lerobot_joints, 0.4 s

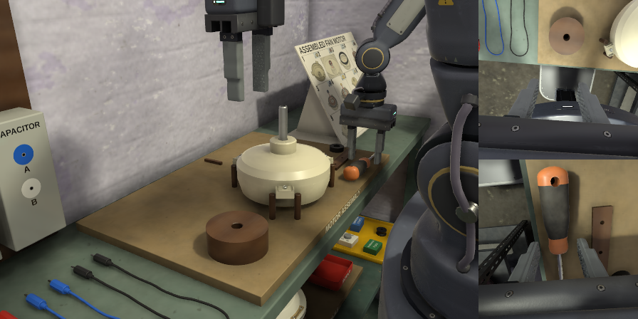R joints 35 25 14 124 -49 33 -71, 339 -329 48, 0 0 -100, 100 0 0, 48. L joints -16 11 15 105 -21 75 38, 363 110 289, 0 0 -100, 0 -100 0, 50. Torso joints 543. Base. Camera 60 577 405, 53 -77 -37, -83 -56 -3
{"right_j1.pos": 35.2, "right_j2.pos": 24.9, "right_j3.pos": 13.9, "right_j4.pos": 124.0, "right_j5.pos": -48.6, "right_j6.pos": 33.3, "right_j7.pos": -71.1, "right_grip.pos": 44, "left_j1.pos": -15.7, "left_j2.pos": 11.4, "left_j3.pos": 15.2, "left_j4.pos": 105.3, "left_j5.pos": -20.7, "left_j6.pos": 75.3, "left_j7.pos": 38.4, "left_grip.pos": 45, "t1.pos": 542.5, "forward.pos": 0.0, "left.pos": 0.0, "turn_left.pos": 0.0}

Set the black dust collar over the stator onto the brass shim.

{"right_j1.pos": 35.0, "right_j2.pos": 22.2, "right_j3.pos": 14.4, "right_j4.pos": 120.2, "right_j5.pos": -41.2, "right_j6.pos": 38.0, "right_j7.pos": -66.1, "right_grip.pos": 48, "left_j1.pos": -15.7, "left_j2.pos": 11.4, "left_j3.pos": 15.2, "left_j4.pos": 105.3, "left_j5.pos": -20.7, "left_j6.pos": 75.3, "left_j7.pos": 38.4, "left_grip.pos": 45, "t1.pos": 542.5, "forward.pos": 0.0, "left.pos": 0.0, "turn_left.pos": 0.0}
